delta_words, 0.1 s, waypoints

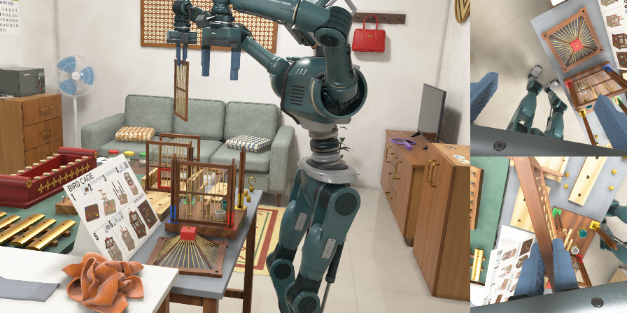R -208 98 1907, 0 100 0, 93 0 36, 11. L -38 92 1301, 0 100 0, -66 0 75, 110. Base. Camera 689, 1 24 97, 100 -5 0

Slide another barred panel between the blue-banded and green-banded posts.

R right 14 down 8 near 77 cw 11 close 11 L right 0 cw 1 B500500500
